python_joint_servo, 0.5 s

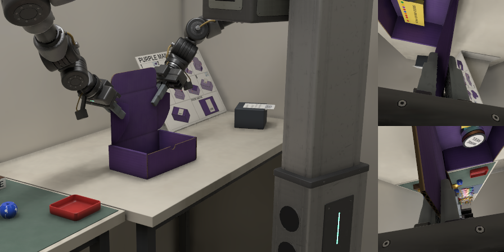R joints 66 10 -102 69 -35 19 43, 489 80 170, -20 71 -67, -96 -28 0, 3. L joints 58 58 -103 101 -16 10 46, 442 233 161, 17 -73 -67, 97 23 0, 12. Torso joints 943. Base. Camera -969 1044 540, 77 -58 -25, -60 -80 0
right.servo_j([1.152, 0.167, -1.775, 1.208, -0.603, 0.337, 0.757])
right.gripper.move(0.003)
left.servo_j([1.004, 1.009, -1.798, 1.764, -0.281, 0.168, 0.801])
left.gripper.move(0.012)
torso.move(0.943)
base.move(0.000, 0.000, 0.000)

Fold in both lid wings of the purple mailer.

right.servo_j([1.146, 0.166, -1.780, 1.201, -0.599, 0.339, 0.748])
right.gripper.move(0.043)
left.servo_j([1.005, 1.010, -1.797, 1.765, -0.282, 0.168, 0.802])
left.gripper.move(0.000)
